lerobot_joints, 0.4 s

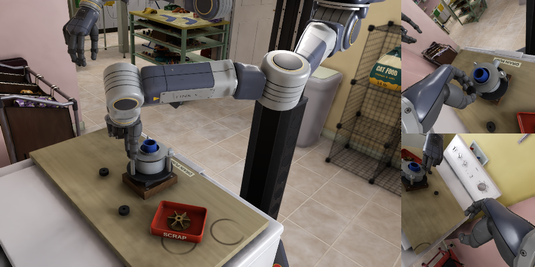R joints 80 93 -82 99 100 -61 -10, 485 -325 272, 0 0 -100, 88 47 0, 46, tips 15 17 124, 23 77 125, 6 77 125, -10 40 66, -22 39 59. L joints 5 78 -78 35 111 -88 -94, 556 0 143, 0 0 -100, 52 86 0, 17, tips 18 -31 125, 23 -64 126, 6 -63 125, -10 -43 56, -22 -42 51. Torso joints 723. Base. Camera 913 550 567, -64 -59 -49, -71 70 7
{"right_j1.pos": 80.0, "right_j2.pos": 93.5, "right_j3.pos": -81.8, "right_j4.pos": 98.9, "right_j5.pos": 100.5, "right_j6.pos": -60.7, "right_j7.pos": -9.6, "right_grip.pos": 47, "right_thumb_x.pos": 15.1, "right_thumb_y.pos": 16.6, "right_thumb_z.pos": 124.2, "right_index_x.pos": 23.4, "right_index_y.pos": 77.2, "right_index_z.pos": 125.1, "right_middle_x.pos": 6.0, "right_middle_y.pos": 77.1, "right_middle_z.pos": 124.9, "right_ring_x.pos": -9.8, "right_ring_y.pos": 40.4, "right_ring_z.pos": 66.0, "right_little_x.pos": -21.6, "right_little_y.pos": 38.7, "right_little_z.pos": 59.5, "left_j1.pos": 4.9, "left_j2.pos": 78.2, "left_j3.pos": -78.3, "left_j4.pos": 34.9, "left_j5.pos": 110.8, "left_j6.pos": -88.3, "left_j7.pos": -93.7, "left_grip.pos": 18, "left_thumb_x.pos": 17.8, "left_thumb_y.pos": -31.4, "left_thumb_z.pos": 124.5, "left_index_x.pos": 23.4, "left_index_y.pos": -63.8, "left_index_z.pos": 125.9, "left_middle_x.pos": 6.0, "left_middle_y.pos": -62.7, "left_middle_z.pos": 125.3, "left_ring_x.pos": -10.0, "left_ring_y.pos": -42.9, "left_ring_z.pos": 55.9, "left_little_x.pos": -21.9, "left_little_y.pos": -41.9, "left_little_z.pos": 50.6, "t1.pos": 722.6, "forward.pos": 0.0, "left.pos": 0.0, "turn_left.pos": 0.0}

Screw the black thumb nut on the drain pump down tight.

{"right_j1.pos": 80.2, "right_j2.pos": 93.5, "right_j3.pos": -81.7, "right_j4.pos": 99.2, "right_j5.pos": 100.5, "right_j6.pos": -60.7, "right_j7.pos": -9.4, "right_grip.pos": 48, "right_thumb_x.pos": 15.3, "right_thumb_y.pos": 16.5, "right_thumb_z.pos": 124.2, "right_index_x.pos": 23.4, "right_index_y.pos": 76.8, "right_index_z.pos": 125.5, "right_middle_x.pos": 6.0, "right_middle_y.pos": 77.9, "right_middle_z.pos": 124.8, "right_ring_x.pos": -9.9, "right_ring_y.pos": 40.3, "right_ring_z.pos": 65.5, "right_little_x.pos": -21.4, "right_little_y.pos": 38.6, "right_little_z.pos": 59.4, "left_j1.pos": 0.9, "left_j2.pos": 79.2, "left_j3.pos": -77.9, "left_j4.pos": 28.2, "left_j5.pos": 110.6, "left_j6.pos": -93.7, "left_j7.pos": -102.1, "left_grip.pos": 2, "left_thumb_x.pos": 11.1, "left_thumb_y.pos": -41.0, "left_thumb_z.pos": 121.6, "left_index_x.pos": 22.6, "left_index_y.pos": -57.2, "left_index_z.pos": 124.1, "left_middle_x.pos": 5.7, "left_middle_y.pos": -58.3, "left_middle_z.pos": 123.1, "left_ring_x.pos": -10.1, "left_ring_y.pos": -43.4, "left_ring_z.pos": 55.7, "left_little_x.pos": -21.6, "left_little_y.pos": -42.0, "left_little_z.pos": 50.4, "t1.pos": 722.6, "forward.pos": 0.1, "left.pos": -0.1, "turn_left.pos": 0.0}
